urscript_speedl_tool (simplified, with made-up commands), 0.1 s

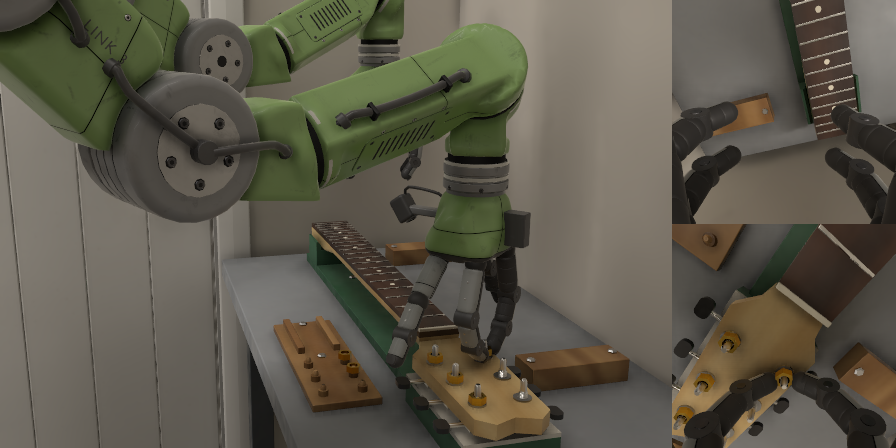R 129 299 724, 0 100 -1, 60 0 80, 126, tips 18 -104 128, 18 103 128, -18 13 145, -18 -13 145. L 62 207 1162, 0 100 0, -100 0 3, 66, tips 19 41 146, 18 -41 146, -18 -41 146, -18 41 146. Base. Camera 1222, 0 24 97, 100 0 0

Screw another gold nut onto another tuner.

right: speedl(in_tool([-0.011, 0.032, 0.001, -0.04, -0.07, 2.15]), a=5)
right: rq_move(0)
right: set_thumb([0.000, 0.000, 0.000])
right: set_index([0.000, 0.000, 0.000])
right: set_middle([0.000, 0.000, 0.000])
right: set_ring([0.000, 0.000, 0.000])
left: speedl(in_tool([0.000, 0.000, 0.000, 0.00, 0.00, 0.00]), a=5)
left: rq_move(121)
left: set_thumb([0.000, 0.000, 0.000])
left: set_index([0.000, 0.000, 0.000])
left: set_middle([0.000, 0.000, 0.000])
left: set_ring([0.000, 0.000, 0.000])
set_base([0.000, 0.000, 0.00])
